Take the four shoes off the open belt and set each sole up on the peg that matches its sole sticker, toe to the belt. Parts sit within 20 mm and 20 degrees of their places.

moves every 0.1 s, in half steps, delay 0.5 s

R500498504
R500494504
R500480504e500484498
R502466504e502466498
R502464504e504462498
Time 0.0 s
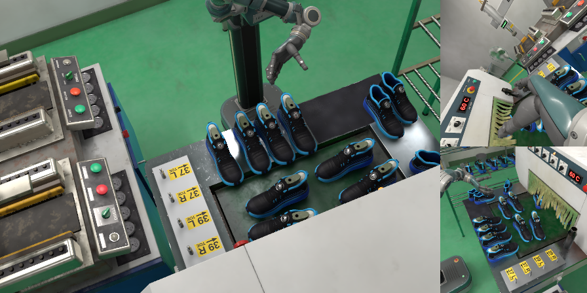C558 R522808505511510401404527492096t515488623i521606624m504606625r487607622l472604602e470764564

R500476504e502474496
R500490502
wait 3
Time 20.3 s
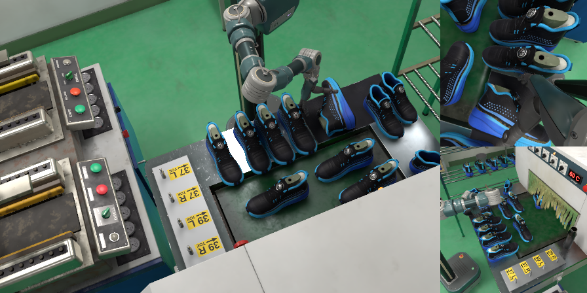C558 R560901538564574480424561480096t515470612i521624613m504623615r488622612l471621589e499816503

R533536529491512539500l500501500
R524530524493508531500l500499501e554558547
R518522519496506520500l501497503e535556533
R509512511497504510500l501497503e514534517
Re505512506
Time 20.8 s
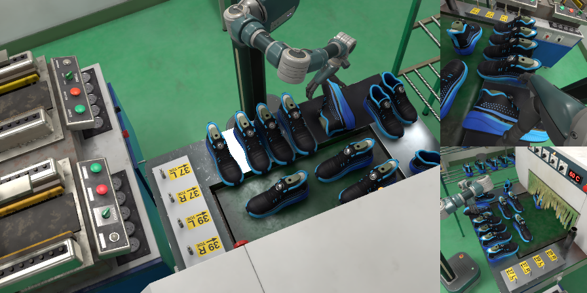C558 R567896545520592467402518489096t515471614i521622614m504623615r488623611l470622588e530813517

hold
hold
hold
hold
R500500500
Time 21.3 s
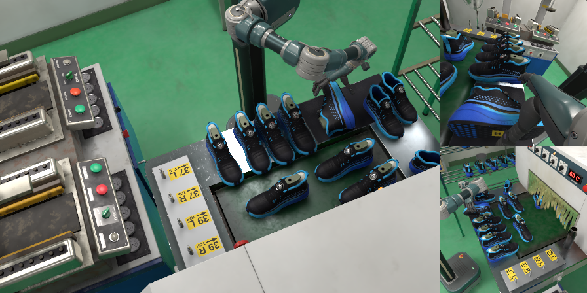C558 R572903551493592462400491497096t515471613i521622614m504623615r488623611l471620590e544826529

R498502498
R498502498
hold
hold
R505502506502500500500e500514500
R509506509504498500500e500522502
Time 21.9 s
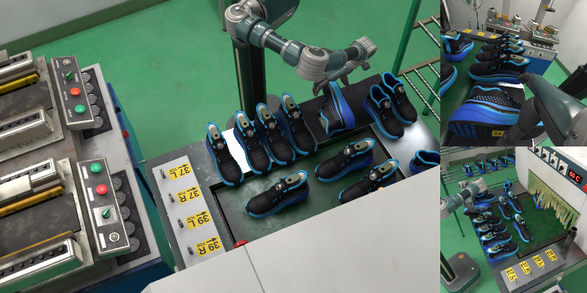C558 R572903551494592462400492497096t515471613i521622614m504623615r488623611l471619590e544826529

R509512507e500526502
R506520505502498500500e502530504
R506530505e496546502
R506534503502500500500e492552503
R502542500502500500500e494550505
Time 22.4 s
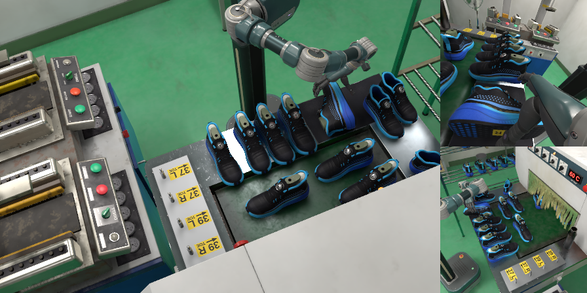C558 R573904551494593463400492496096t515471613i521622614m504623615r488623611l471619590e543827528

R498544498e490552503
R498538498e488552503
R498532498e490542505
R500524498e492530505
R500516500
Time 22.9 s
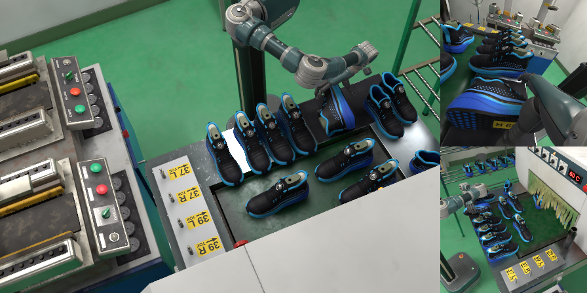C558 R575911552494594465400491495096t515471613i521622614m504623615r488623611l471619590e543837529

R498508500
R498504502
hold
hold
Rt500502501i500498502m500497502r500497502l499502498
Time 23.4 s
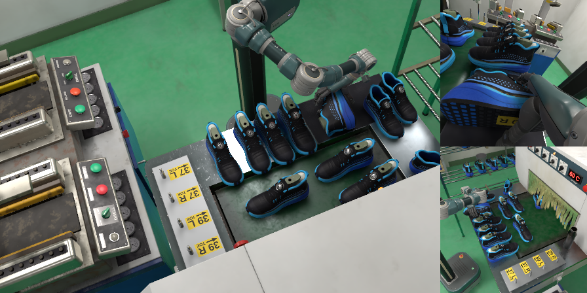C558 R575920550494594465400491495096t515471613i521622614m504623615r488623611l471619590e540849530

Rt500505503i500496504m500495504r500495504
Ri500495504
Rt500498498i500493504m500495503r500495503l500502498
Ri500493504m500495503r500494504
Ri500494503m500495503l500501499
Rt500497498i500495503m500496503r500495503
Ri500496503m500496503r500495503
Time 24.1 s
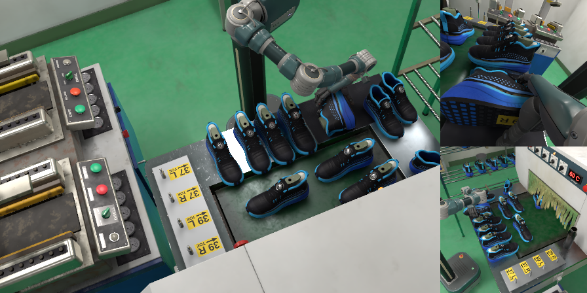C558 R575921551494594466400491495096t515474615i521619616m504619618r488619614l471620589e540850530

Ri500501500m500495503r500495503
Rm500495502r500495502
Rm500494502r500494501
Rm500495501r500495500
Ri500500499m500496500r500495500
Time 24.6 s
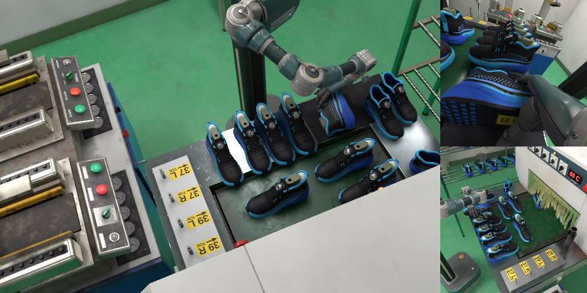C558 R575921551494594466400491495096t515470612i521611621m504612622r488612619l470622587e540850530

Ri500500499m500495500r500495500
Ri500500499m500495500r500495500
Ri500500499m500495500r500495500
Ri500500499m500495500r500495500
Ri500501499m500495500r500495500
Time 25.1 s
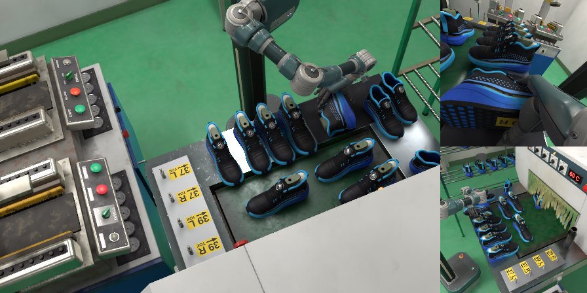C558 R574921550494594466400491495096t515468611i521612622m504604625r488603621l470622587e540850530

Ri500498501m499500500r500501500
Rt500506504i500491503m500499500
R500502500
R500498500i500494502
R500492500
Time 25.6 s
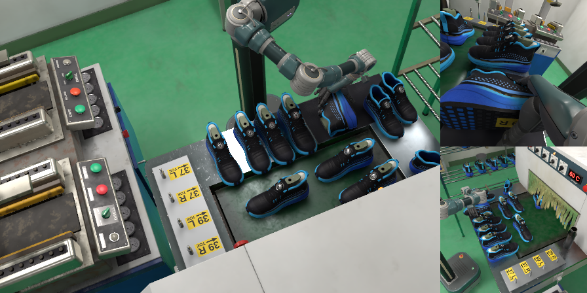C558 R574921551494594466400492495096t515468611i521611622m504596625r488595621l470622587e540850530

R500484500
R498480502498498500500t500502501i501495502m500497500r500498500e506478497
R498478502t500504502i500494502m500496500e508476497
R500480502t500507503i500493502m500494500r500496500e508480499
R500482502t500507503e506484499
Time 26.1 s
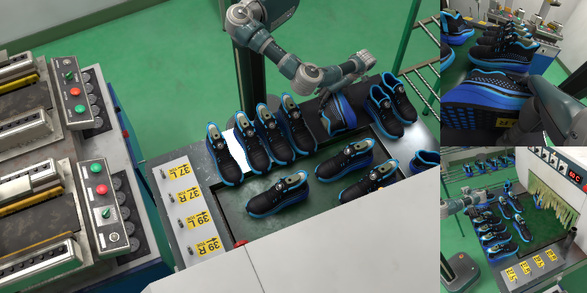C558 R574920551494594466400492495096t515473615i520606624m504596625r488596621l470622587e540850530

R502482502t500506503i500494502m501494500e504486500
Rt500505502m501494500
Rt500504502i500496501
Rt501504502i500496501m500495500
R500500502t501504501
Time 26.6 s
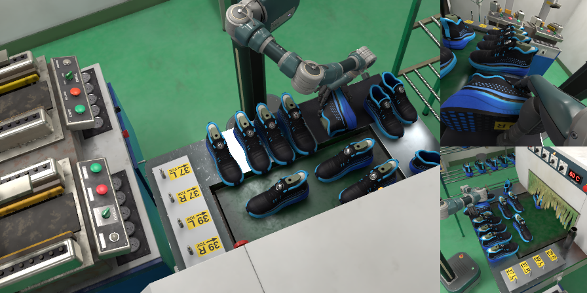C558 R574916550494593465401492494096t515479617i520600626m503595625r488593621l470622587e540845529

Rt500504501i500495501m501495500
Rt500504501
Rt500504501i500495501m501495500
Rt500505501i500494501m500495499
R500500502t500505501i500493501m500494499
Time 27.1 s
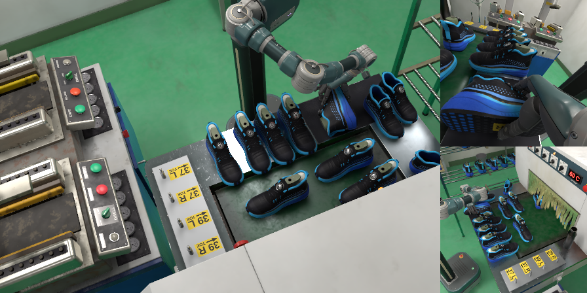C558 R574914550494593465401491494093t515486621i520596627m503592626r488592621l470622587e541844529

Rt500506501
Rt500508502i500493501
Rt501509502i500492501
R500500502t501510502m500494500
Rt500514503i500485500m501481498r500498500
Rt500526504i500478497r500492500
Rt499527504i500477498m501481498r500487500
Rt499531504i500480498m500483498
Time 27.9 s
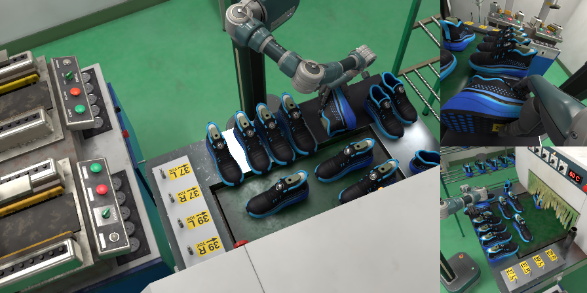C558 R574914550494593465401491494087t516490622i520594627m504591625r488592621l470622587e540844528

Rt499532503
Rt500533503i500481499
Rt501527503i500483499m500486498
Rt500510502i500493500m500494499r500499500
Rt500498499i500501500m500501500r500501500
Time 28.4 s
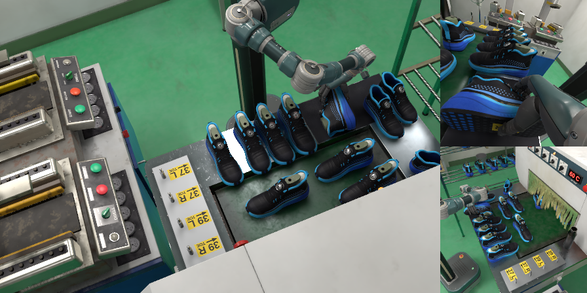C558 R573914550495593465401492494082t515491624i520590626m504587626r488583622l470622587e540844528

Rt500497499i500502500m500502500r500502500l500501499
Rt500496499i500502500m500502500r500502500l499502498
Ri500502500m500502500r500502500l499502497
Rt500496499i500505500m500504500r500505500
Rt500492497i500513499m500515500r500516500
Rt500487494i501517496m500521497r500525497
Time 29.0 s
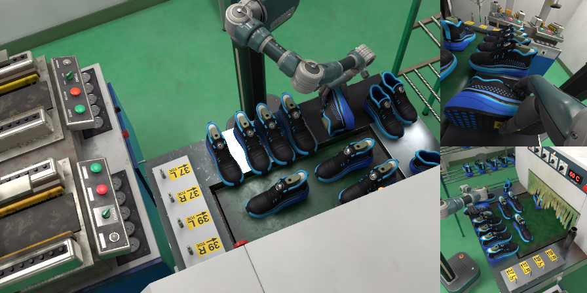C558 R573914550495593464401492494079t515494624i520589626m503587626r488583622l470622587e540844528

Rt501485491i501517492m501521493r500520496
Rt500487492i500512493r500517493l499503497
Rt497494496i500509494m500509495
Rt500500499m500505497r500507496
Rt501503501
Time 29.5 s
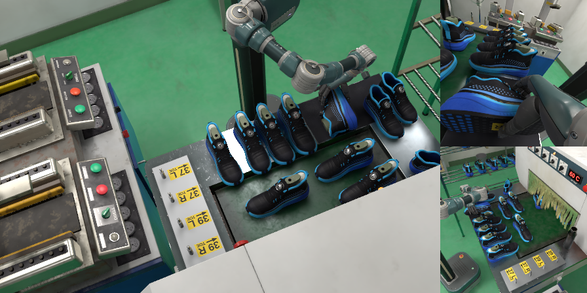C558 R574915550494593465401492494096t515487622i520599626m503596626r488592622l470623586e540844528

Rt501503501
R502502502
R504506502504500500500t500501501
R506512499506500501500
R504516500506500501500
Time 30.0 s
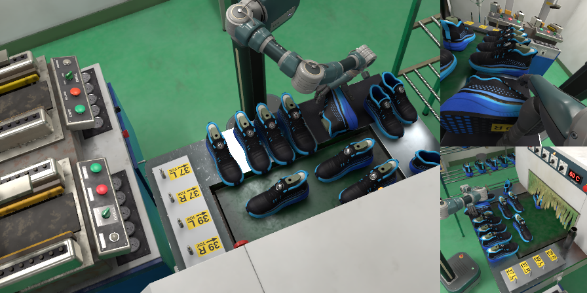C558 R574915550494593465401492494096t514471614i521619617m504619618r488618615l469625584e540844528

R504518500508500501500
R504516500508502501500
R504514500506502499500
R504510500504500500500
R502506500
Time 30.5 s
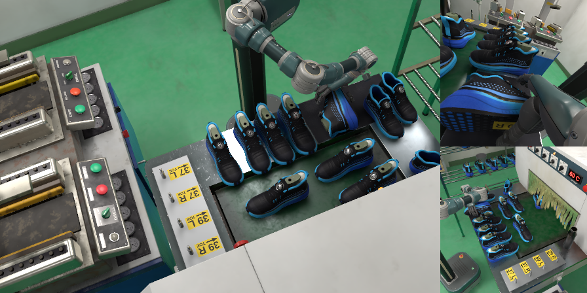C558 R575917550493594468401491494096t515474615i521619617m504620617r488620614l469625583e540844529

R500502502502500500500
hold
Rl501499502
Ri500496502m500498501r500498501
Rt500503502i500493504m500494503r500495504l501496505
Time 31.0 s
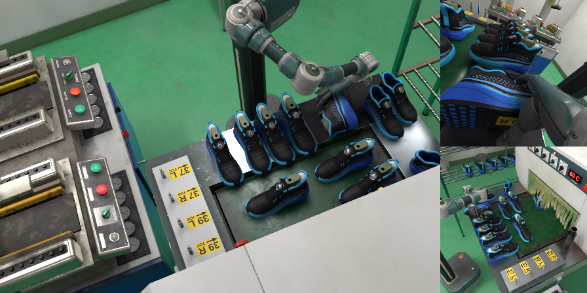C558 R576920550493596473401491494096t515474615i521619617m504620617r488620614l469625583e540847529

Rt500504502m500494503l502495505
Ri500495503m500495503r500495503l501495505
Ri500495503m500496503r500493504l501496504
Rt500501501i500495503m500496503r500494503
Rt500502502i500495503m500496503r500494503l500497503
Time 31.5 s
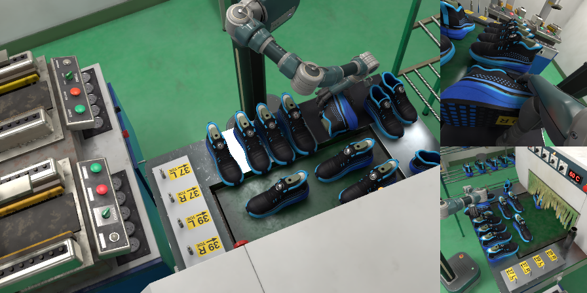C558 R576921550493596474401491494096t515474615i521617618m504619618r488619614l470623586e540847529

Rt500503502i500499500m500495503r500494501l500496504
Rt500504502m500495502r500495501l500496504
Rt500506503m500494500r500495500l500495504
Rt500506503m500495500r500494500l500495504
Ri500501500m500495500r500495500l500501499
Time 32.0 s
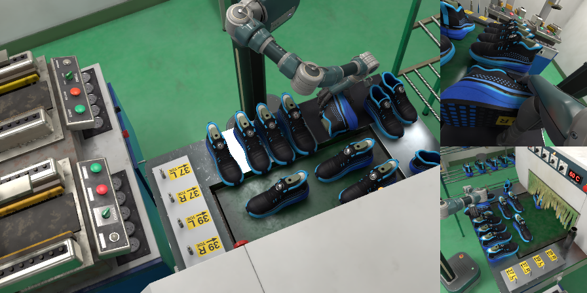C558 R576921550493596474401491494096t515479618i521610622m504610623r488609620l472617593e540847529

Rt500501500m500495500r500495500
Rt500498499m500495500r500494500
Rm500495500r500495500
Rt500503501i500496501m500499500r500502500l500495504
Rt500509502i500494502m500498500l500493505
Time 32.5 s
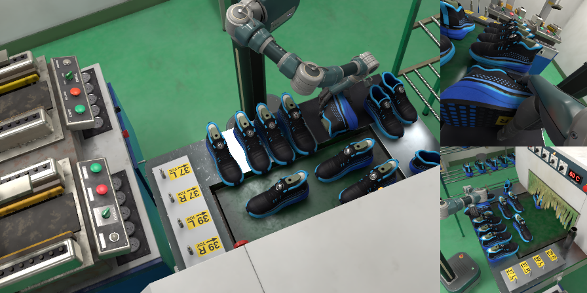C558 R576921550493596474401491494096t515486622i521609622m504602625r488600621l472610598e540847529

Rt500509502i500495502
Rt500506502i500496502m500493500
Rt501508503i500492503m500493500r500495500
Rt501510503i500490503
Rt501511503
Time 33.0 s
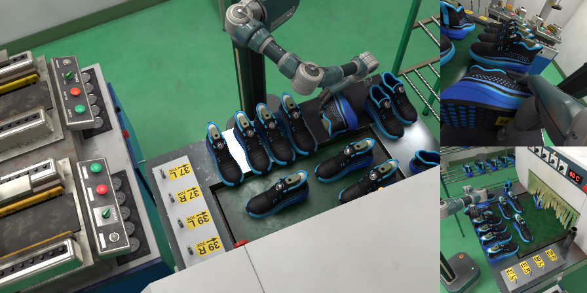C558 R575921550493596474401491494096t515487622i521608623m504598625r488596621l472609599e540847529

Rt501511503i501489503m500493500
Rt501512502
hold
Rt501512502i501488503m501492500
Rt501512502i501489503m501492500
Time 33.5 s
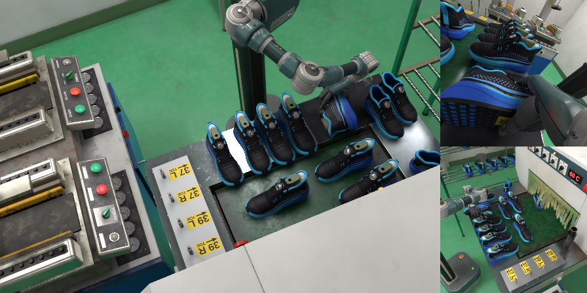C558 R576920550492596474401491494094t515492624i520606624m504596625r488593621l472606602e540847529

Rt501514503
hold
Rt501516503i501489503m501492500
Rt502516502i501487503
Rt502517502i501486503l499499501
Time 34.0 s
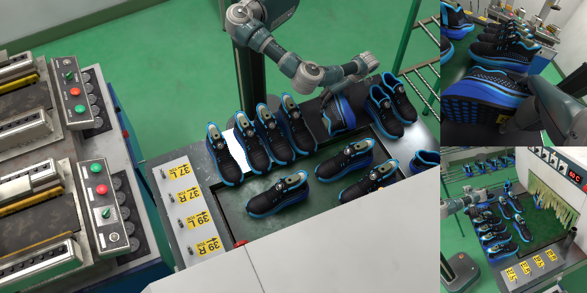C558 R576920550492596474401490495088t515495625i520603625m504594625r488593621l472605602e540847530

Rt502517502i501486504m500491500
Rt501518502m500491499l500499501
Rt502520502i501486503
hold
Rt502522502i501485503m501492500l500498501
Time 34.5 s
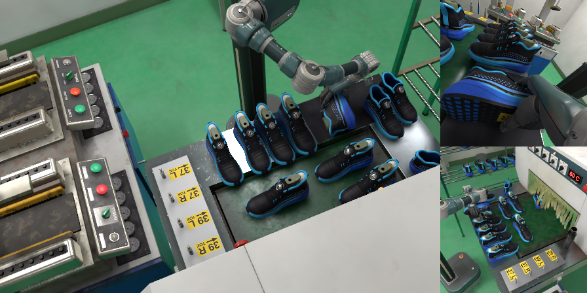C558 R576920551492596474401490494084t514498626i520602625m504593626r488593621l472605602e540847530

Rt502523502
Rt503524502i501485503m501491500l500498501
Rt503525502l500498501
Rt504526502i501484503
Rt504527501m500491500l499498501
Rt504528501i500483503m500490500
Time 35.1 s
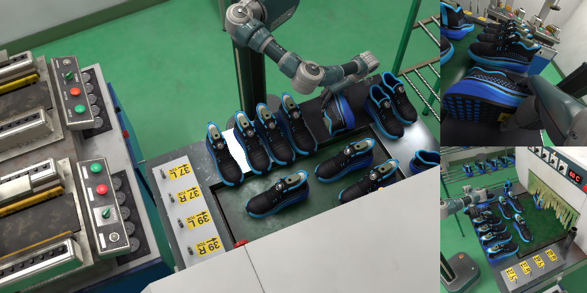C558 R576920551492596474401490495081t513499626i520600626m504591625r488593621l472601604e540847530

R499500494
R499498494t504529500i500482503m501490499l500498501
R499496494
R499492494
R500484496
R500476498e499478492
R498468500e503466492
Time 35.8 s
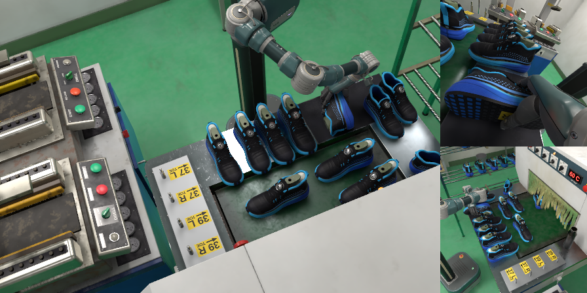C558 R576920551492596474401490494077t514502627i520598626m504589626r488593621l471598606e540847530

R498464502e505464494
R498464504t504530499i500485501r500498500l499499500e506478497
Re504488500
Rt505530499i500486501m500491499r500498500l499501499
Rt505530498m500489499l499497502
